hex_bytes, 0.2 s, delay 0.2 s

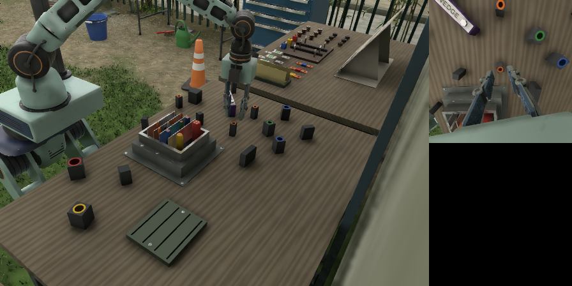R 94 565 925, 0 100 1, 94 0 -35, 35. Base. Camera 660, 3 60 80, 100 -5 0

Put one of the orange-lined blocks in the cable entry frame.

80180081B800800800BF5800800800
